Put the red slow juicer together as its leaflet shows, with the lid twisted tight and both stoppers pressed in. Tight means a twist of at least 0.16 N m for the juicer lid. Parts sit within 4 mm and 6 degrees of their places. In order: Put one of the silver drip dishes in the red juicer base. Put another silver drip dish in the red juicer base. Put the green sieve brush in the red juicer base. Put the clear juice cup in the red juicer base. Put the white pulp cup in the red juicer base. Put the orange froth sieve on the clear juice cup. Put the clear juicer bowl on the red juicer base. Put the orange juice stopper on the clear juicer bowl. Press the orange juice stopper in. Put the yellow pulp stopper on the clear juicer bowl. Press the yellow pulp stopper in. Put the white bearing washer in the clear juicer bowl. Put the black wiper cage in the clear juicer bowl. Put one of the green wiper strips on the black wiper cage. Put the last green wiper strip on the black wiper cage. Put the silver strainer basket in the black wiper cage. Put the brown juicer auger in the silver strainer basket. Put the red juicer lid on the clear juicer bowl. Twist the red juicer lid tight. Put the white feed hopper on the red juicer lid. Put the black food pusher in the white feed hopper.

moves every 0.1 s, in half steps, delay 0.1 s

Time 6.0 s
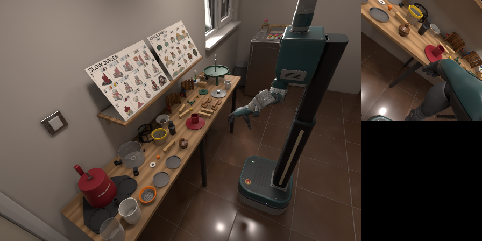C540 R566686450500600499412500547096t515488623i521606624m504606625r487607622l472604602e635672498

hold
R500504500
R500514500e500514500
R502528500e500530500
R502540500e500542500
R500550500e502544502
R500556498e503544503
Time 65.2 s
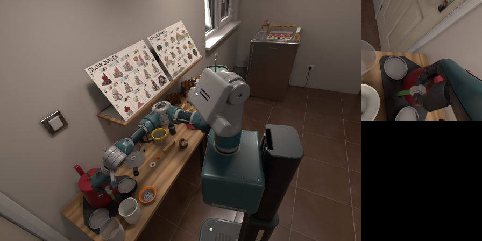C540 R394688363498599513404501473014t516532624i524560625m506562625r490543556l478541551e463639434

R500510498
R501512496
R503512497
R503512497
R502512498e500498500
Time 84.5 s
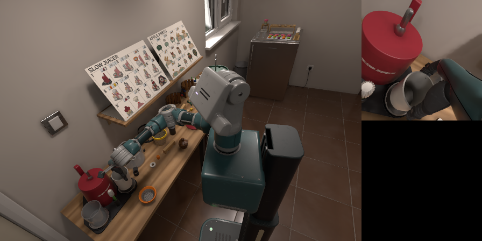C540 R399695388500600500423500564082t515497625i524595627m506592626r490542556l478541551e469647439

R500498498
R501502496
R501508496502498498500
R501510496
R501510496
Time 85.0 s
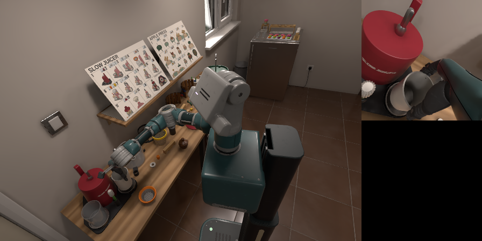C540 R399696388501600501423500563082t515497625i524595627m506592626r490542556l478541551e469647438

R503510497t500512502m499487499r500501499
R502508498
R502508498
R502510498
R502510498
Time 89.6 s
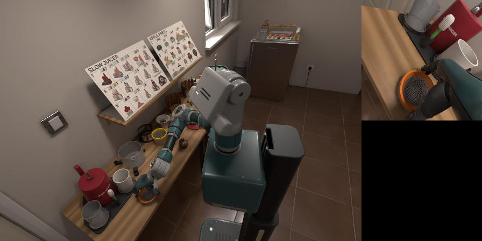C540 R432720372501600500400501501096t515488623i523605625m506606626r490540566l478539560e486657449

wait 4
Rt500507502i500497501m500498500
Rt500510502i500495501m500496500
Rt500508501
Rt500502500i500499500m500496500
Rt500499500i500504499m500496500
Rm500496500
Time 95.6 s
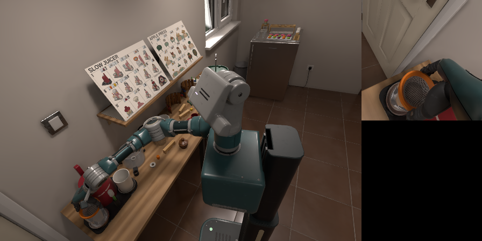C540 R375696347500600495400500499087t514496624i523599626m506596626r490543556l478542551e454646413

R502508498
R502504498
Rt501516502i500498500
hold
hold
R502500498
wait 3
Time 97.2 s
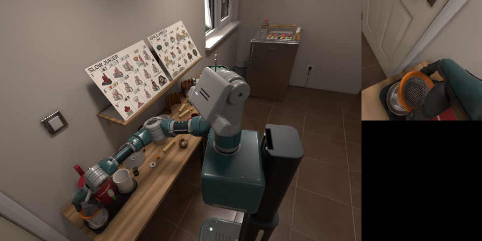C540 R375697347500600495400500499090t514493624i524599626m506597626r490543556l478542551e454646414

Rt500498500m500503500
Rt500497500m500504500
R502498498i500504499
hold
hold
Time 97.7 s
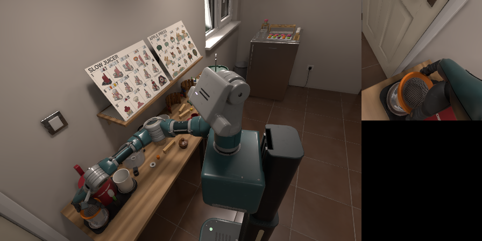C540 R375697346500600495400500499096t514490623i523599626m506602626r490543556l478542551e454646413

Rt501499500i500503499m500502500r500498504l501498503
R500496498i500503499m500503500r500499504l501497504
R500488498r500498507l500499503
R500480498l500499502
R502474498r500499505l500500502
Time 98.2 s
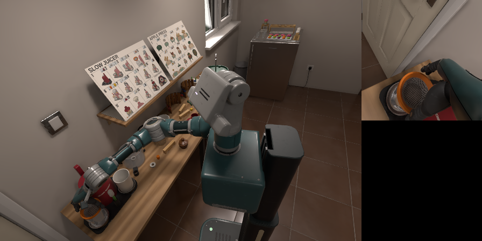C540 R375695346500600495400500499096t515489623i523603625m506605626r490540562l478540555e454645413

R502476498r500500502
Rr500500502l500500502
hold
Rl500500502
Rl501500502
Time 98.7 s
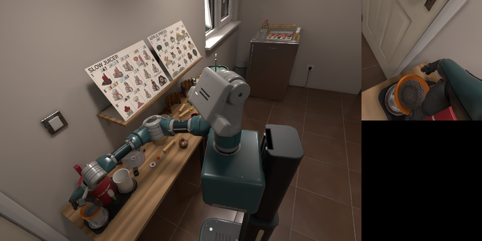C540 R375692347500600495400500499096t515489623i523603625m506605626r490540566l478539559e454644414

hold
Ri500502499r500500503
Ri499502499m499501500r500499521l501497511
Rt500499500i498503499m498501500r498522548l499506536
Rr497555550l495537547
Rr498565529l490563529
Rr500537507l494550508
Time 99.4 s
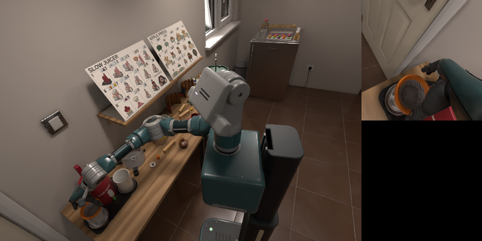C540 R375692347500600495400500499096t515488623i521605625m505606626r487576622l475560606e454644414

Rr500516498l499526495
Rr500507499l502508496
R502490498502502500500t500506501i500495501m500496499r500498499l501485503
R504472499503506503500t500511501i500490501m500490499r500489500l500488505
R512456509505514505500t500515501i500488501m500488500l500487503
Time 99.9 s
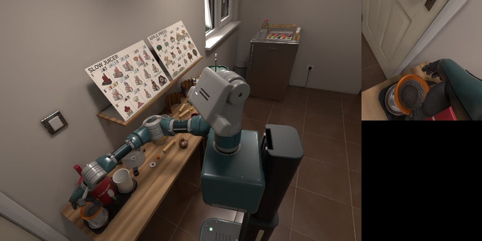C540 R375691347500600496400500500096t515492624i521602625m504603625r488601622l472590607e453643414

R526446528508522508500t500513500i500488500m500487500r500489500l500489501
R540450558508532508500t500512500i500489500m500487500r500489500l500488500
R552464587507540508500t500513500i500489500m500488500r500489500l500488500e525484561
R560484610505544505500t500512500i500489500m500488500r500488500l500495500e535492571
R560498618505546505500t500510500i500489500m500488500r500488500l500496500e541496573
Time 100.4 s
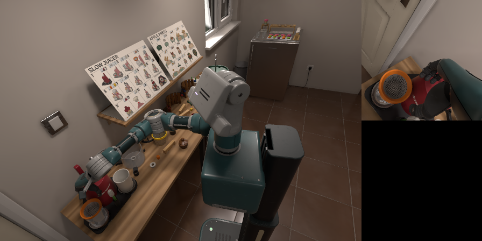C540 R383680361493600502403493525054t515513624i521582626m504582625r487582622l472572609e458638426

R555508619505546503500t500509500i500488500m500488500r500488500
R553516618505544503500t500499500i500499500m499500500r500495500l500502500
R552524618505544503500t500505499i500496499m500499500r500496500l500499500
R551530620505544503500t500503500i500496500m500496500l500499500e553510557
R548532615505544503500t500504500m500495500
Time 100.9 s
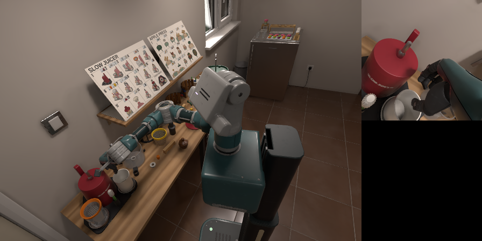C540 R396683391491599509420487559035t515522624i521571625m504573625r488569622l472571609e471641442

R545536609505544503500t500499500i499500500m499500500
R539540591505540503500t500506499i500497499m500499500
R528540568505532503500t500501500i500499500m500498500
R517538543503526503500t500502500i500498500m500499500
R510534521504520501500t501507499i500496499m500498499
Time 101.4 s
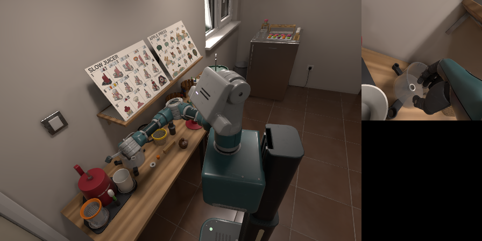C540 R405693415491598516445482581026t515526624i521567625m504568625r488568622l472570609e480646449

R505526507504512501500t500500501i501500500m500499500e495508493
Ri500502500
hold
Rt500499500
hold
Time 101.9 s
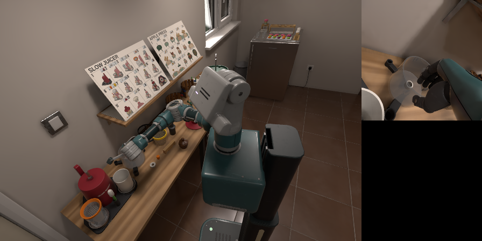C540 R406697417492598518451481585026t515527625i521568625m504567625r488568622l472570609e479647448

R501508496
R502526498500500502500
R504540499
R504542501502500502500
R502536498
R501528496
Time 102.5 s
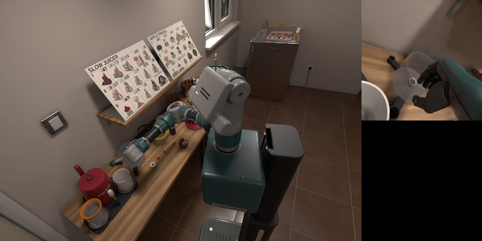C540 R406705418491598518451480585026t515527625i521568625m504567625r488568622l472570609e480651447

R501518496
R500508498
hold
hold
Rt500503500i500499500m500498500r500497500l500497500
Rt500506500i500496500m500495500r500494500l500495500
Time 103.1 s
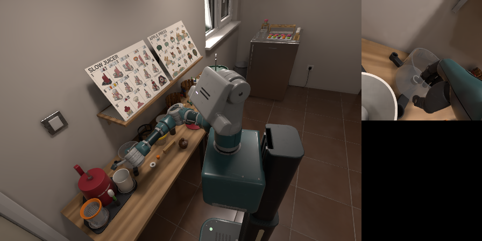C540 R406708417491598518451480585025t515527625i521567625m504566625r488568622l472569609e480653447

Rm500495500r500494500l500494500
Rt500505500i500496500m500495500r500494500l501500500
Rt500505500i500496500m500495500r500494500
Rt500505500i500496500m500495500r500494500
Rt500505500i500496500m500495500r500494499
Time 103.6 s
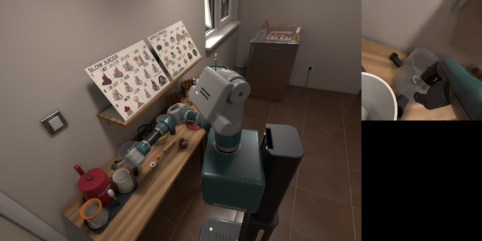C540 R406708417491598518451480585009t515536625i521561625m504558625r487558622l473568609e480653447

Rt500505500i500496500m500495500r500499499
Rt500505500i500496500m500495500
Rt500502500i500496500m500495500
Rt500503499i501500500m500499499
Rt501516494i500493497m501496497r500498499l500499500
Rt503531485i499486494m501492495r500497499
Rt505540477i498480491m501488494r501495498l500498500
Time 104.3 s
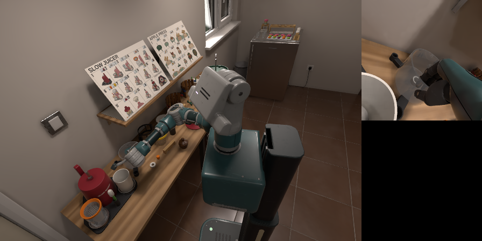C540 R406708417491598518451480585000t516541625i521557625m504554625r487557621l473567609e480653447

Rt505538478l500498499
Ri496480490l500498499
Rt501538478m500489494
hold
hold
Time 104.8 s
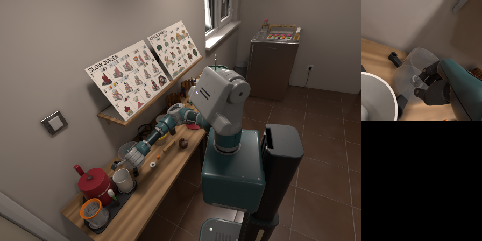C540 R406708417491598518451480585000t518542624i526556625m504553625r488557621l473566609e480653447

R502488498503500503500
R503474497509500506500
R503456497513498507500i494480490l501499500e491480502
R501444494517494508500e491472504
R497434493515482507500e503466515
R494428490509468504500t502535479i498477489m501488493l499500500e513458523
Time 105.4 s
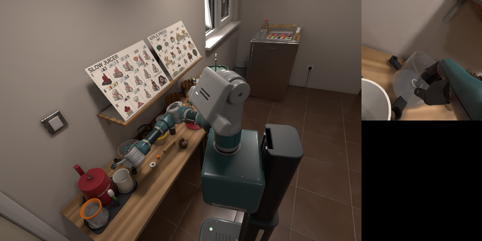C540 R406699417485596526450470581000t517543624i521558625m504553625r488556621l474565609e480648448

R490424488506462501500
R487422485506462501500
R480420477505462503500
R478420470503460505500
R475420466501460504500t501534480l500499500e513462515
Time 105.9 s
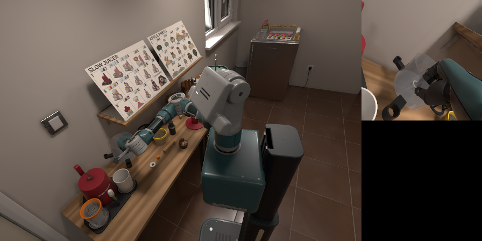C540 R402680414475594524427466559000t518544623i519558625m506553625r488554620l473565609e484637454

R474422461501462504500e506462510
R472426461499462504500e508464510
R472432459497462503500e507466508
R474436461498462502500
R476442462500460502500t500534480l500499500
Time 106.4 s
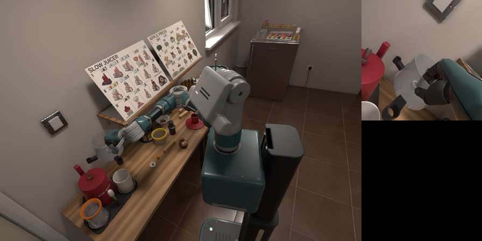C540 R394663404467594512412465532000t518544624i519558625m506553625r488554620l473564609e485628456

R478448462500460500500
R480452463500460498500
R482456461500462498500
R484460464502462498500
R485464464502460498500t499533480
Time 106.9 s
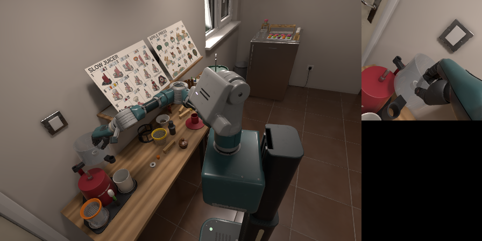C540 R389651394467594501406467500000t518544624i519558625m506553625r488554620l473563609e484623455

R485466466502460500500e493482494
R487474468502462498500e493482494
R488482471502462498500
R491496475502460498500
R494508480500462500500
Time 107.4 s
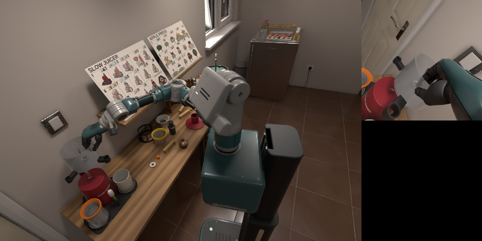C540 R385645386471595492411470467000t517544623i519558625m506553625r488554620l473563609e482620453

R496522489500472500500t498533481i500476488r500498500
R499526494500484502500
R503516497
Ri497477489m499487493r500495498l500499500
R502498498
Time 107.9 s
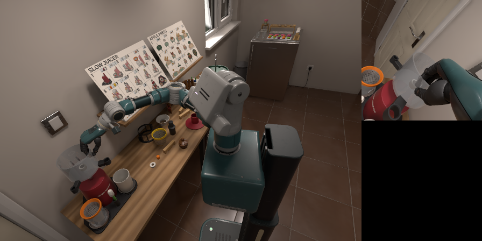C540 R384649385473595487418470452000t518543624i523558625m506553625r488556621l473564609e481623453

hold
hold
R505502497501494504500
R507506497501488506500
R509508498501486506500
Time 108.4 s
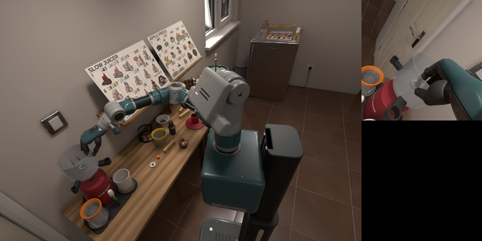C540 R384650385472595487419469450000t517543624i523558625m502553625r487555621l473564609e482624454

R507506497501486506500
R505504497t497534481m503488493l501498500
R502500498499496504500
hold
hold
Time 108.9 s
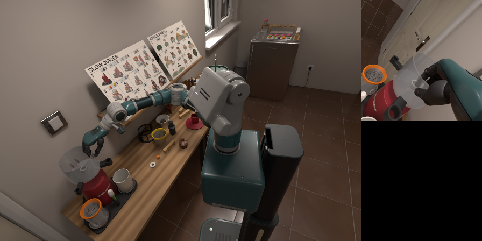C540 R385652385470594484425466444000t517543624i523557625m503553625r487555621l474563609e483626455

R503498497
R505502495500500500500
R505506495498498500500t496534480
R505510497
R502510498500500500500
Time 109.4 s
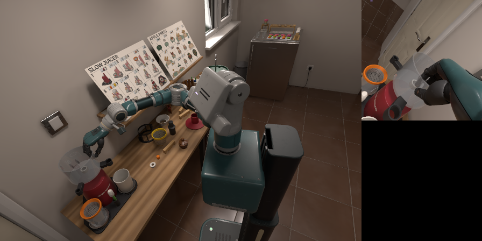C540 R385653384471594484425467443000t517543624i523557625m503553625r487555621l474563609e483627455

R503510497
R501508494
R501508496e500500500
R502508498t495534481i497477488r501495498
R502508498
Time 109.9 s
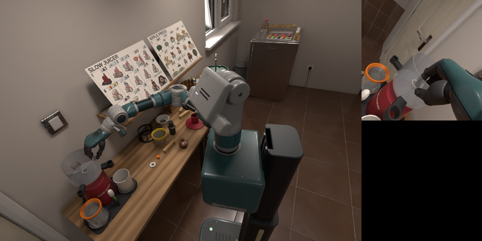C540 R385656384471594484425467443000t517543624i523557625m503553625r487555621l474563609e483627455

R503510497
R503510497
R503510497
R502510498
R502510498
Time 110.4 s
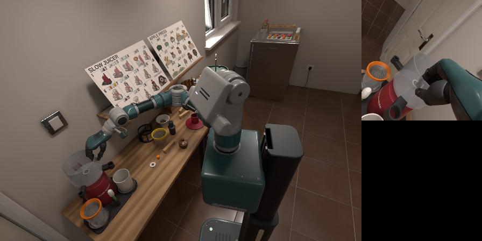C540 R386659384471594484425467443000t516543624i520557625m503553625r488555621l474563609e484629455

R502510498
R501508496m502487493l499498500
R501508496
R503510497
R502510498m504486492l500497499
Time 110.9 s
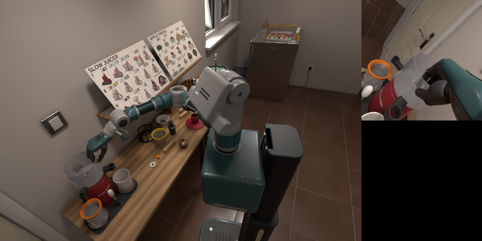C540 R385662384471594484425467443000t515543624i520557625m501553625r488554621l472562609e484630455

R502510498
R503508497
R503510497t496533481m498489494
R500510498
R500510498
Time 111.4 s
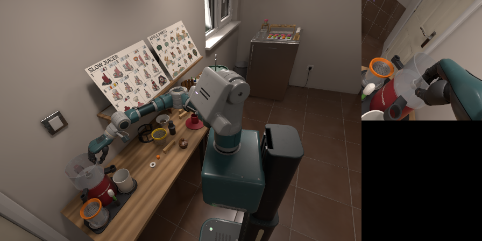C540 R386665384471594484425467443000t515543624i520557625m505553625r488554621l473561609e484632455

R500508498m501488493
R502508498
R502504498
R500496498
R500496498t497533482i500477489m503487493l501498500
